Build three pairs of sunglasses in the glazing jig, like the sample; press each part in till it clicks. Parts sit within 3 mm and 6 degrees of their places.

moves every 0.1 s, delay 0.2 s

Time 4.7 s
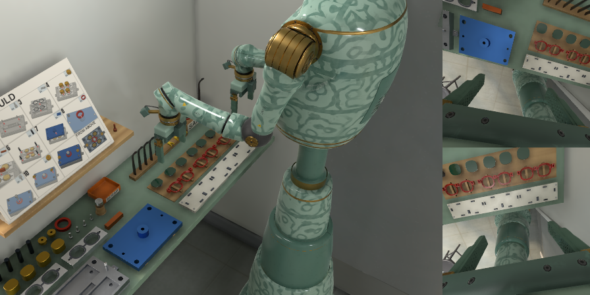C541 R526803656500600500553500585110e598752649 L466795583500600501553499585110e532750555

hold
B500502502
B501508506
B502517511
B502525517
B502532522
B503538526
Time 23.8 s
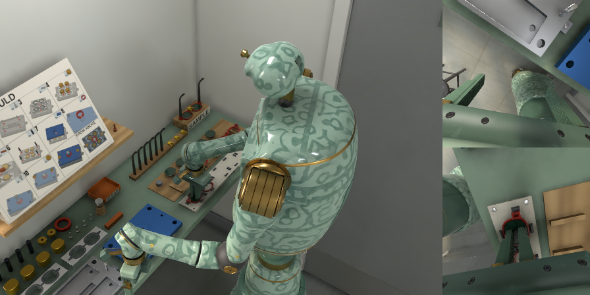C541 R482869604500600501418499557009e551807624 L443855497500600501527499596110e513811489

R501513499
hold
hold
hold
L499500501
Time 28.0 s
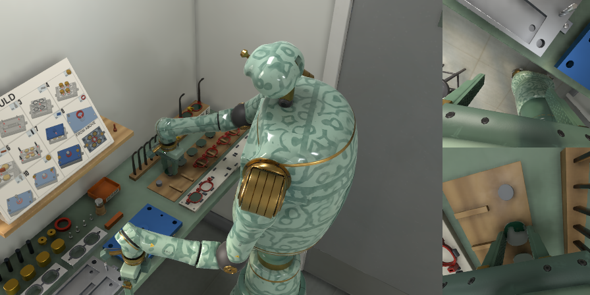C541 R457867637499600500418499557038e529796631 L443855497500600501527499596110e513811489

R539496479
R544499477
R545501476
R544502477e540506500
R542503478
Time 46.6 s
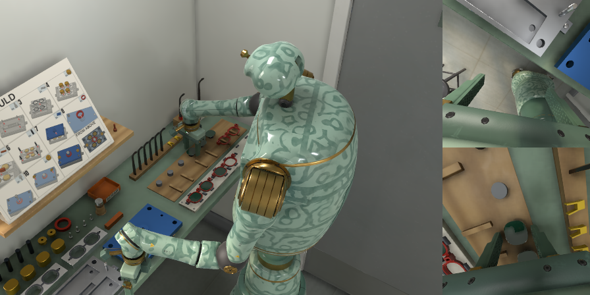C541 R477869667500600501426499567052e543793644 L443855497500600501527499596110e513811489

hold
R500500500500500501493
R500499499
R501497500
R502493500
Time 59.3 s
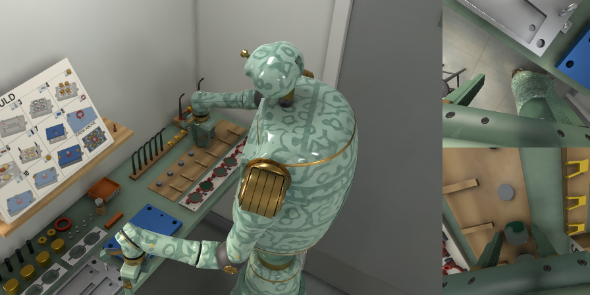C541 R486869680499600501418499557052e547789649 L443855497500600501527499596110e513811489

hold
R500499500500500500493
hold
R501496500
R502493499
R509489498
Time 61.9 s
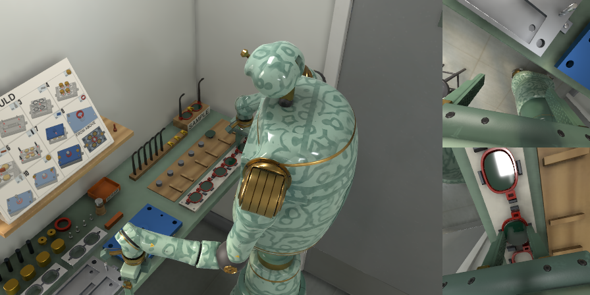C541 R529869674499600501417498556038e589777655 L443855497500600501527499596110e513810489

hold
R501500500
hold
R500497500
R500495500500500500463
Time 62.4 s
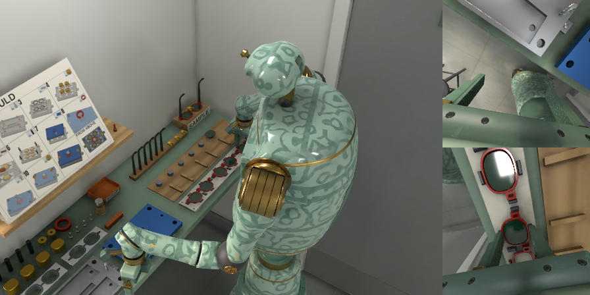C541 R529869674499600501417499556047e589777655 L443855497500600501527499596110e513810489

hold
hold
R500501499
R500503499
R500505500
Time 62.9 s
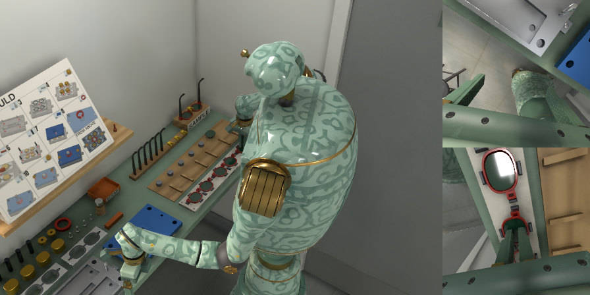C541 R529868673499600501417499556010e589776655 L443855497500600501527499596110e513810489

R500507500
R500509500
R500512500
R500512499
hold
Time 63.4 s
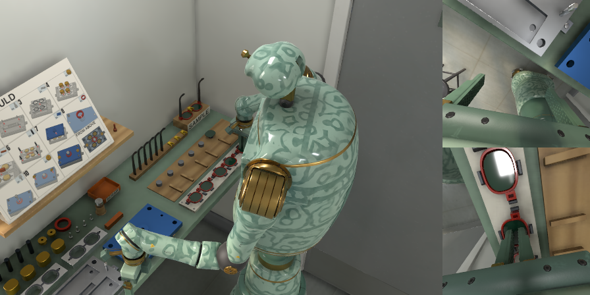C541 R529869673499600502417498556010e588777654 L443855497500600501527499596110e513810489

hold
R500505500
R500498500
R500492500
R499486500
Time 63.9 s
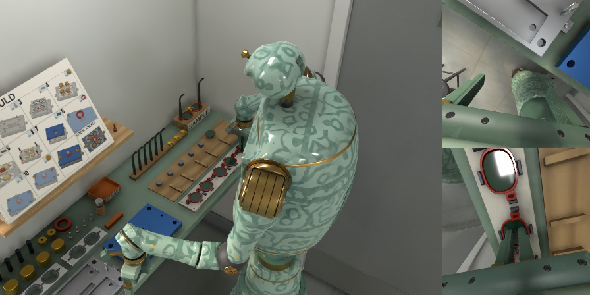C541 R529869674500600501417499556010e589777655 L443855497500600501527499596110e513810489

R493486503
R484488510501500499540
R472494518502501498540
R463497524503502498528
R459499525503502498500
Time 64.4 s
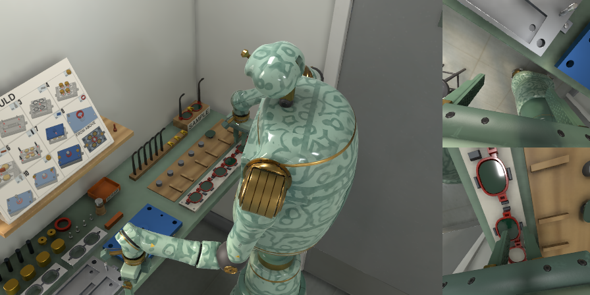C541 R522864678501600503418499557049e583776658 L443855497500600501527499596110e513810489

R459500526503502498500
R458501526504502498500
R461501524504502498500
R471503519
R482505512502500499500
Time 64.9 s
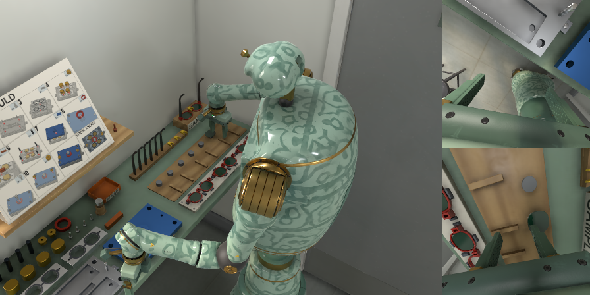C541 R500864692505600507420499561052e557785655 L443855497500600501527499596110e513810489

R492504506
hold
hold
hold
hold
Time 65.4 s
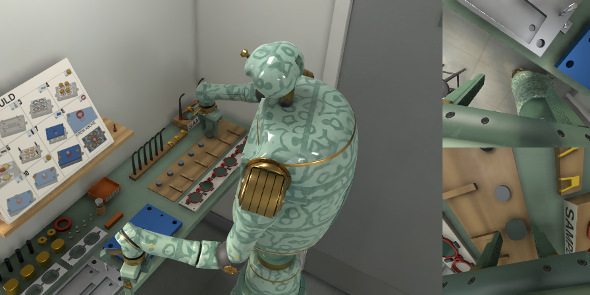C541 R495865695506599509420499561052e549785653 L443855497500600501527499596110e513810489

R501503500500504501500
R502506501500507501500
R501506501
R500505501
R501504500
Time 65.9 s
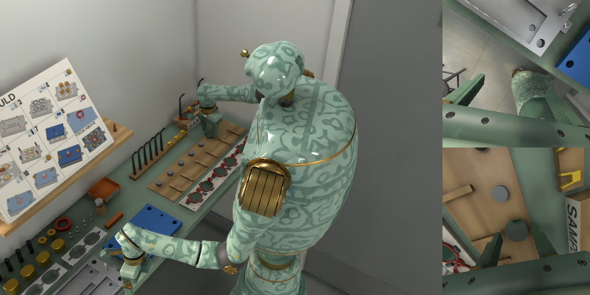C541 R495867695505599508424499565052e548786653 L443855497500600501527499596110e513810489

R501503500
hold
hold
R500499500501500500482
hold
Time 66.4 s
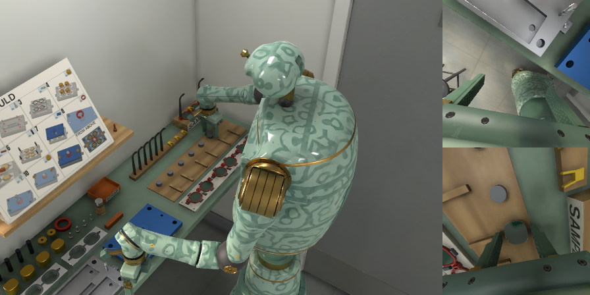C541 R495869695506599509424499565052e547786652 L443855497500600501527499596110e513810489

R501500499500500500500
R501500499500500500493
hold
R500497500
R502493500
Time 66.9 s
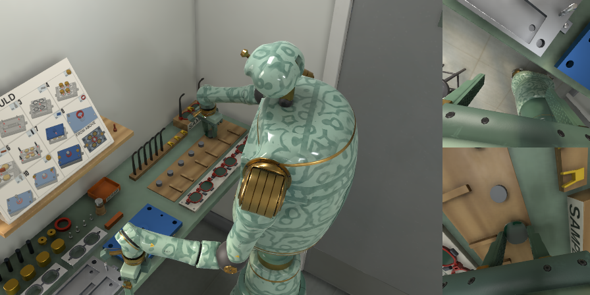C541 R495869695506599509424498565038e548786652 L443855497500600501527499596110e513810489

R509489499
R520486497499499500500
R535490494499498500500
R548495492500497500500e553490508
R554499491500496500500
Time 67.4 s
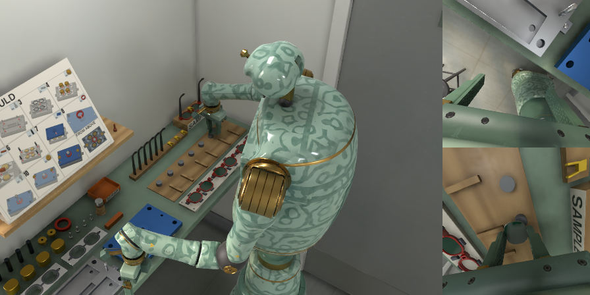C541 R504864694505599510423498564038e561784656 L443855497500600501527499596110e513810489

R555500490499496500500
R554501490499496499500
R549502491499496499500
R539504494
R525506496500498500500e516494497
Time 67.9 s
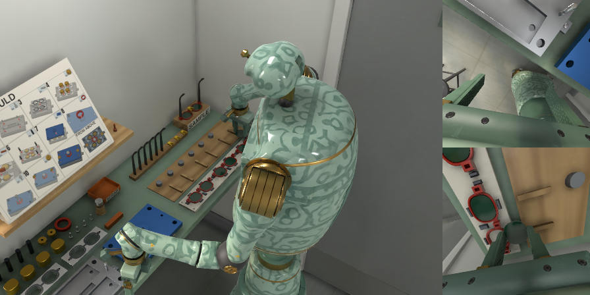C541 R532864689505599510418498558038e586771659 L443855497500600501527499596110e513810489

R512505498
hold
hold
hold
R501503500
R501506500499499500500
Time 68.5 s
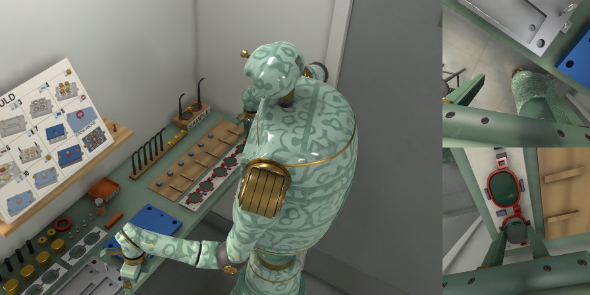C541 R539866688505599510417498556038e591770658 L443855497500600501527499596110e513811489

R500506499
R499505499500499500500
R500503500
R500502500500500500510
R500501500500500500509
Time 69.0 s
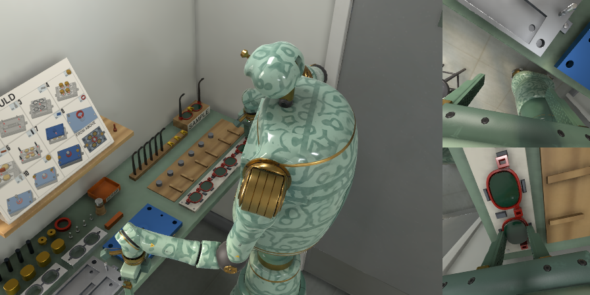C541 R539869688505599510417499555038e590772658 L443855497500600501527499596110e513811489

R500499500
R500496500
R500494500500500500463
R502496501
R503500503
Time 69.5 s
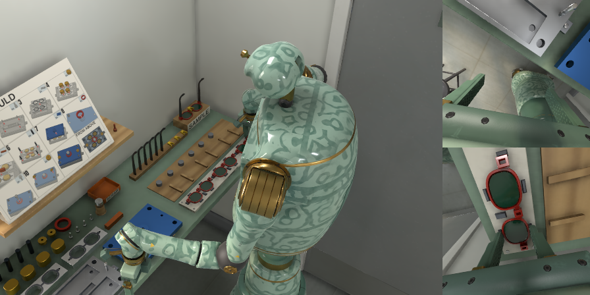C541 R539868688505599510417499555032e590771658 L443855497500600501527499596110e513811489

R502502503
R500503501
R500505500
R500507499
R500509499
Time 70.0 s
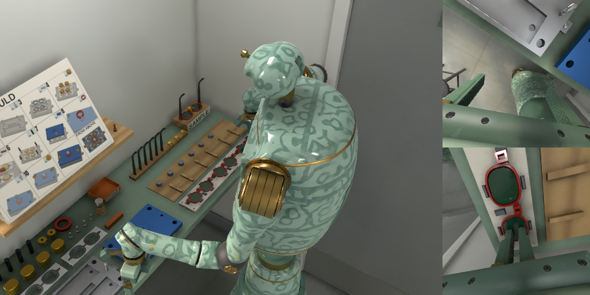C541 R539869689505599510417499555010e590772658 L443855497500600501527499596110e513811489

R501512499
R501513499
hold
hold
R501505499
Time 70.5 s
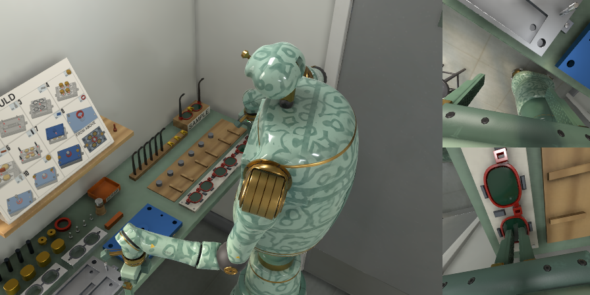C541 R539869689505599510416498555010e589773657 L443855497500600501527499596110e513811489

R501498499
R500492499
R499486499501501500500
R494485500500504501500
R487487502499507503514
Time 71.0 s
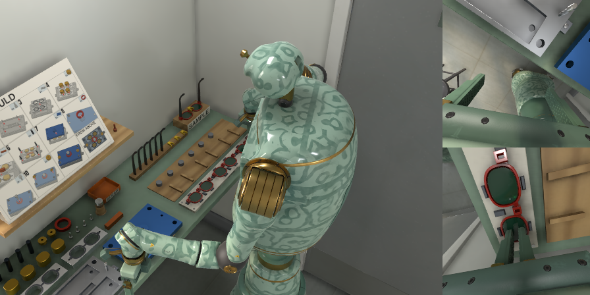C541 R539867689505599510417499555010e590769659 L443855497500600501526499596110e513811489

R479491503499511505500
R474494503499515506500
R472496502499517506500
R472496502499517506500
R471496503499517507500
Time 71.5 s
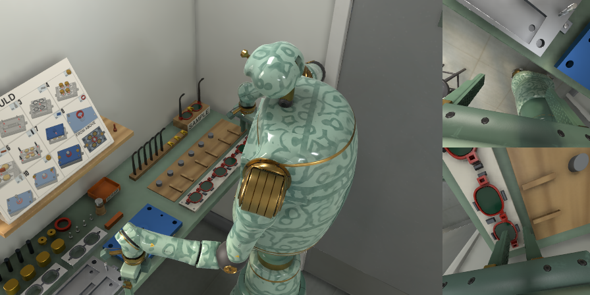C541 R529862690499600508430494571024e586771660 L443855497500600501527499596110e513811489

R471497504499517507500
R470497504499517507500
R471497503499516507500e486515494
R471497503499516507500
R471498504499517507500
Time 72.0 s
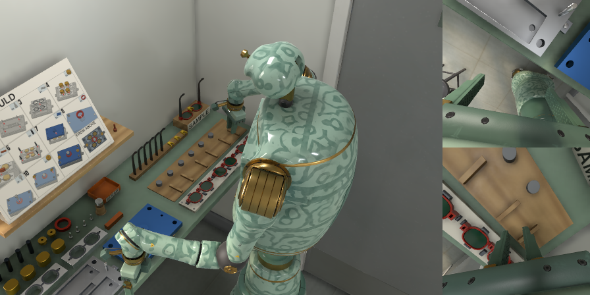C541 R513860692489599507458489590024e579778658 L443855497500600501527499596110e513811489

R470499504499517507500
R471499504499517507500
R471500503499517507500
R471501504499517506500
R472502504499517506500
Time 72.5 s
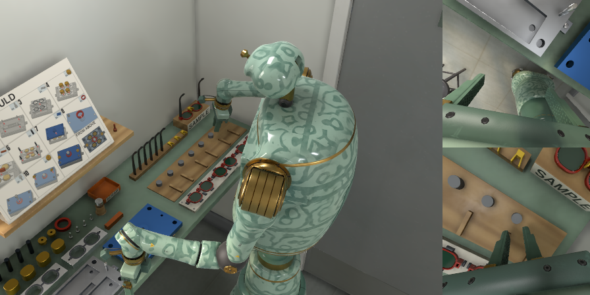C541 R497859694478597510490488599024e568785654 L443855497500600501527499596110e513811489

R471502504499517507500
R471502504500516507500
R471502504500517507500
R472502504499517507500
R472503505499517507500
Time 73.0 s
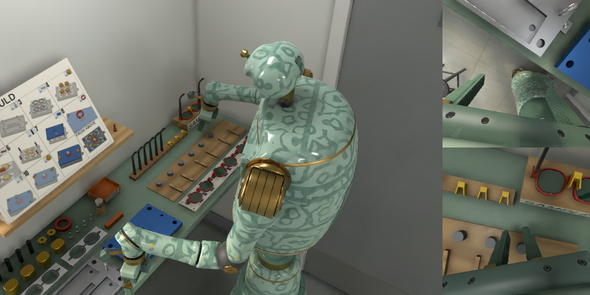C541 R481861696470594515524492597024e555790650 L443855497500600501527499596110e513811489

R473503505499517506500
R475504504499516506500
R480505503500512505500
R487506502500507503500
R493503501
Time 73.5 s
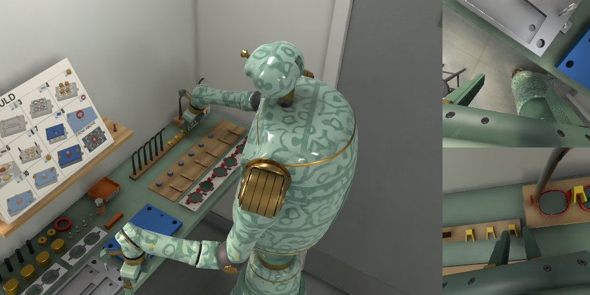C541 R467863699465591523553499585024e541791646 L443855497500600501527499596110e513811489

R498501500500501501500
hold
hold
R500503500
R500506500
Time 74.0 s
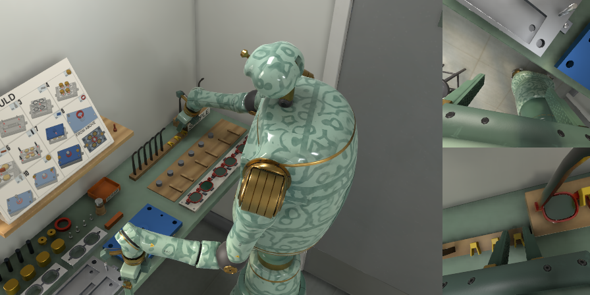C541 R464865699464590524557501582024e538791645 L443855497500600501527499596110e513811489

R500507499
R500506500
R500504500
R501503500
hold
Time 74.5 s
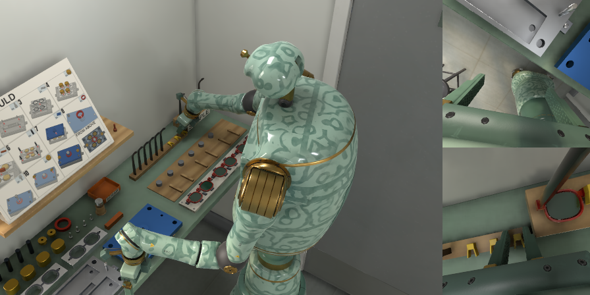C541 R464868699464590524557501582024e536790644 L443855497500600501527499596110e513811489

hold
R500499499500500500476
hold
hold
hold
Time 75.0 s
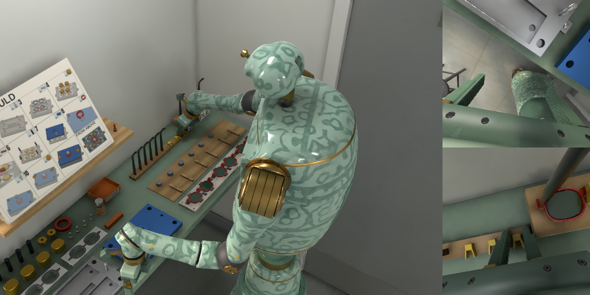C541 R464868699464590524557500582014e536790644 L443855497500600501527499596110e513811489

hold
R500497500
R500495500
R500492500
R502490500
R511489498
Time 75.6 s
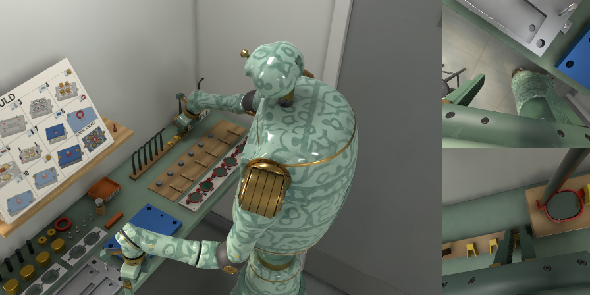C541 R464866699464590524557500582014e537791644 L443855497500600501527499596110e513811489

R522490495
R536494491
R547498488500499500500
R551499487
R551500487
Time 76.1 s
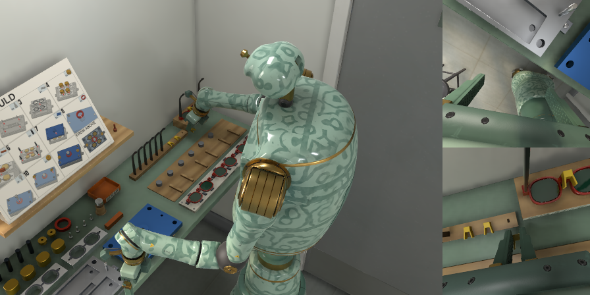C541 R479862696464590525557500582014e559794646 L443855497500600501527499596110e513811489

R552501488
R552501488e551490494
R553501487e549488491
R553501487500499500500e547485490
R552501488
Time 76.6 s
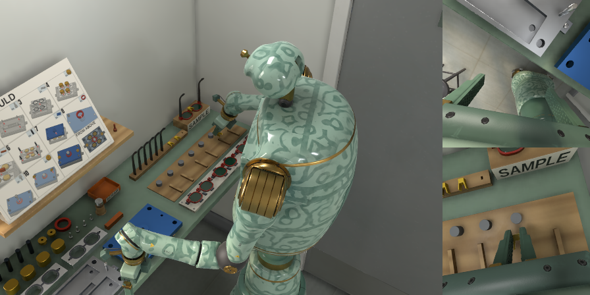C541 R507862689464590525556500583014e588789644 L443855497500600501527499596110e513811489

R549501489
R537503491
R524504494
R512502497
R504501499
